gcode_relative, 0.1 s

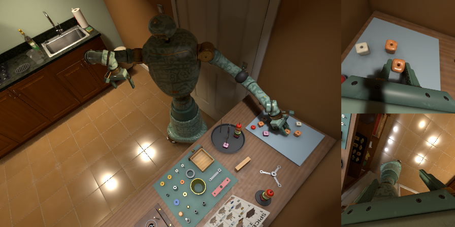R 365 -240 1280, 0 0 -100, 0 -100 0, 110. L 411 756 897, 41 57 -71, 81 -58 0, 34. Base. Camera 1042 301 1980, -55 -24 -80, -16 97 -19

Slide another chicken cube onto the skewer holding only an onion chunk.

T2 G91 G1 X0.2 Y-0.3 Z0.6 A0.0 B0.0 C0.0 S30.5
